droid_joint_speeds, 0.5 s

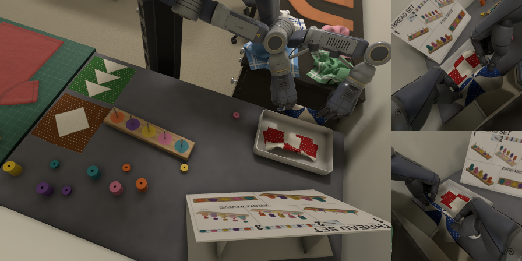R joints 95 -57 -118 49 -72 -52 84, 445 301 84, 10 46 -88, 93 -36 -8, 0, tips 15 39 125, 17 52 126, 6 45 62, -10 44 55, -22 42 51. L joints 35 42 -2 62 34 -101 -75, 513 384 85, -11 2 -99, -64 76 8, 0, tips 14 -39 126, 17 -52 126, 7 -45 62, -10 -43 56, -22 -42 51. Torso joints 648. Base. Camera 758 -247 740, -43 25 -87, 37 93 9

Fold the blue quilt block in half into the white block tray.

[0.10, 0.04, 0.07, 0.06, 0.10, 0.09, -0.20, 1.00, 0.000, 0.000, 0.000, 0.000, 0.000, 0.000, 0.000, 0.000, 0.000, 0.000, 0.000, 0.000, 0.000, 0.000, 0.000, -0.14, 0.07, -0.02, -0.16, 0.00, 0.16, 0.07, 1.00, 0.000, 0.000, 0.000, 0.000, 0.000, 0.000, 0.000, 0.000, 0.000, 0.000, 0.000, 0.000, 0.000, 0.000, 0.000, 0.000, 0.000, 0.000, 0.000]
